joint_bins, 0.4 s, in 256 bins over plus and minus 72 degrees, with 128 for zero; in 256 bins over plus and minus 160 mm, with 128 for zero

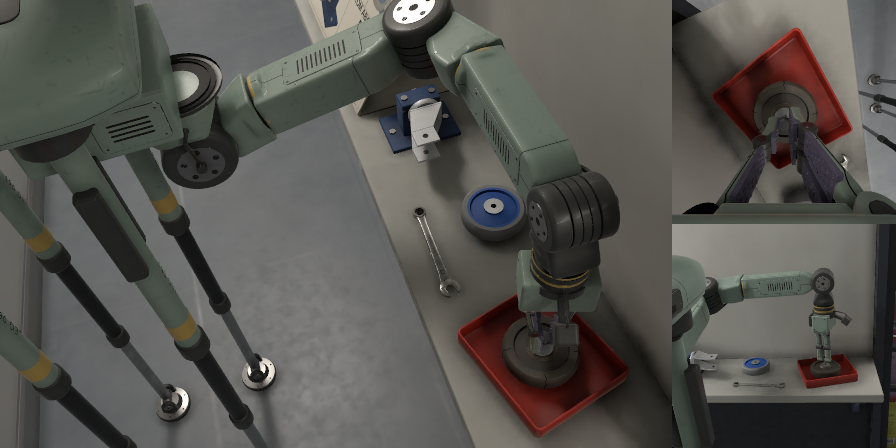R joints 1 107 88 90 73 92 18, 597 -400 73, 1 0 -100, -94 33 -1, 12. Torso joints 619. Camera 333 -761 863, 5 62 -78, 96 -25 -13

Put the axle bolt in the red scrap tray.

128 128 128 128 128 128 128 55 128
